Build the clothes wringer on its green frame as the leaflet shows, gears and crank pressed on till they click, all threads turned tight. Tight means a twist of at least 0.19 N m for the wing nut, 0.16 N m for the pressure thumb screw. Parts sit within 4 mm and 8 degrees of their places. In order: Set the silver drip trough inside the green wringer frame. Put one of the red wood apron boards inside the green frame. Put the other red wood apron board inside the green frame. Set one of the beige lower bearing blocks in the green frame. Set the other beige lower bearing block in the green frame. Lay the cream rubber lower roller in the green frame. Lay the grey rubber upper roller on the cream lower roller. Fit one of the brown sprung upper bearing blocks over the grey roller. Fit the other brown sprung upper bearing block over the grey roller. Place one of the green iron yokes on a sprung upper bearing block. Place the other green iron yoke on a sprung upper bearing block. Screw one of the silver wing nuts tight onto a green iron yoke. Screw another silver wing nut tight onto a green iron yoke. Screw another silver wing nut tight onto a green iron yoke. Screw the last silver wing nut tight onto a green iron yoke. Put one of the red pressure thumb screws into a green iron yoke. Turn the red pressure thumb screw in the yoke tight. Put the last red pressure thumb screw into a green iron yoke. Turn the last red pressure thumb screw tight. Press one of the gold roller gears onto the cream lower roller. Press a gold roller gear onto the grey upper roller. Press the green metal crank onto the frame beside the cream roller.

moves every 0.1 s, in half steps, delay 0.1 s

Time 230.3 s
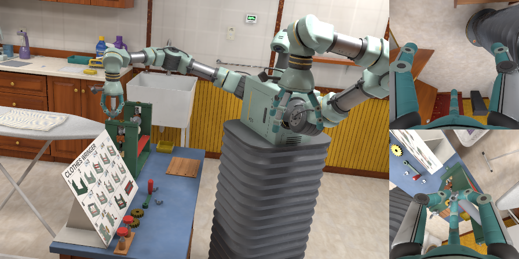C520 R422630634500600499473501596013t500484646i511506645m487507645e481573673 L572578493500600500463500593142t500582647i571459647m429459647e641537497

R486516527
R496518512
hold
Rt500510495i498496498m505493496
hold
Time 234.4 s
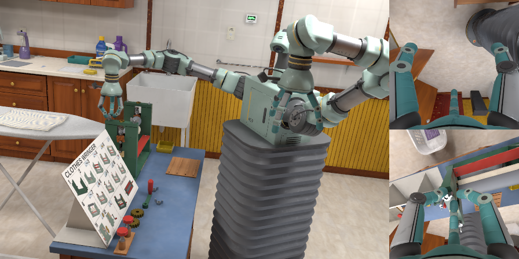C520 R420635643499600498581501559021t500476647i514507645m485508645e482577681 L572579492500600500463500593142t500582647i571459647m429459647e641537497

R552496496502512497500t500493499i509506501m492505501
R539496469502512497500t500494499i506505501
R521498453502512497500t500497500i503503501m497502501
R496498450501512498500
R476498458501512498500t500500501
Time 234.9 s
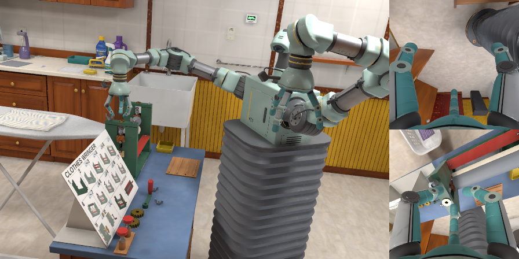C520 R429634643501600500586499551042t500469645i524514646m476514646e484576687 L572578493500600500463500593142t500582647i571459647m429459647e640537497

R462498481501512498500
R458498504501512498500
R469498530501512498500t500498501
R487498545501512498500t500499501
R514498546503512500500
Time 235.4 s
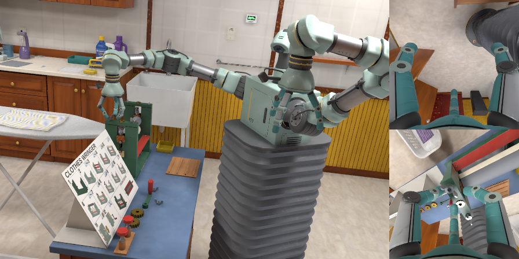C520 R422634639503600500590497543042t500469646i525514646m475514647e481577676 L572579492500600500463500593142t500582647i571459647m429459647e641537497

R535496537503512500500
R548498512501512498500t500502500
R548498488500512500500t500503500
R536498464500512500500t500504499
R517498448500512500500t500504499
